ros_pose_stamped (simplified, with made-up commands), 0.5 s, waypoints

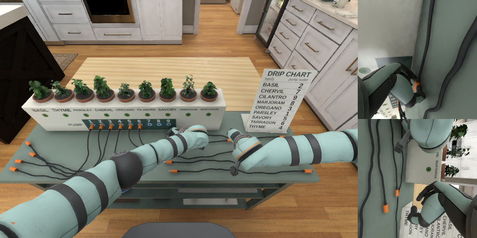R 446 -237 898, 29 -57 -77, 89 45 0, 8, tips 15 25 91, 15 54 92, 5 37 62. L 517 53 781, -15 63 -77, -97 -23 0, 2, tips 15 -29 89, 15 -51 91, 6 -36 56. Base. Head 0 45. Camera 116 -2 1410, 65 0 -76, 0 -100 0
right_pose: {position: {x: 0.4464, y: -0.2366, z: 0.8982}, orientation: {x: 0.492, y: 0.801, z: -0.179, w: 0.292}}
right_gripper: {position: 0.0083}
right_thumb: {thumb_x: 0.0151, thumb_y: 0.0247, thumb_z: 0.0909}
right_index: {index_x: 0.0148, index_y: 0.0544, index_z: 0.0917}
right_middle: {middle_x: 0.0054, middle_y: 0.0367, middle_z: 0.0624}
left_pose: {position: {x: 0.5171, y: 0.0530, z: 0.7810}, orientation: {x: -0.738, y: 0.581, z: 0.268, w: 0.214}}
left_gripper: {position: 0.0017}
left_thumb: {thumb_x: 0.0146, thumb_y: -0.0294, thumb_z: 0.0894}
left_index: {index_x: 0.0154, index_y: -0.0509, index_z: 0.0907}
left_middle: {middle_x: 0.0056, middle_y: -0.0365, middle_z: 0.0559}
base: {forward: 0.0000, left: 0.0000, turn_left: 0.000}
head: {pan: 0.000, tilt: 0.778}

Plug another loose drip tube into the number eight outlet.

right_pose: {position: {x: 0.4468, y: -0.2356, z: 0.8983}, orientation: {x: 0.492, y: 0.801, z: -0.179, w: 0.291}}
right_gripper: {position: 0.0086}
right_thumb: {thumb_x: 0.0155, thumb_y: 0.0254, thumb_z: 0.0904}
right_middle: {middle_x: 0.0054, middle_y: 0.0367, middle_z: 0.0626}
left_pose: {position: {x: 0.5181, y: 0.0573, z: 0.8025}, orientation: {x: -0.660, y: 0.674, z: 0.241, w: 0.228}}
left_gripper: {position: 0.0008}
left_thumb: {thumb_x: 0.0171, thumb_y: -0.0433, thumb_z: 0.0814}
left_index: {index_x: 0.0187, index_y: -0.0359, index_z: 0.0817}
left_middle: {middle_x: 0.0056, middle_y: -0.0375, middle_z: 0.0527}
base: {forward: 0.0000, left: -0.0003, turn_left: 0.000}
